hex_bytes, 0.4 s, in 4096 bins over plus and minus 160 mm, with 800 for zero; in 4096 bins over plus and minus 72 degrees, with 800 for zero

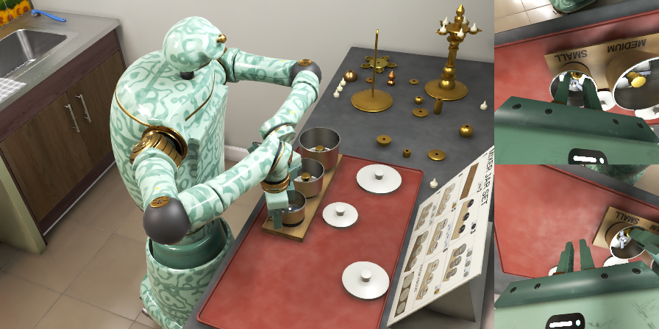R -7 918 888, -1 100 0, -9 0 100, 13. L 15 965 1028, 3 100 -4, 75 0 67, 24. Base. Camera 1061, -6 63 77, 100 9 0

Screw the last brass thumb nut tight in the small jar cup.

800800800800800800E268067F486E803801824C82800800800
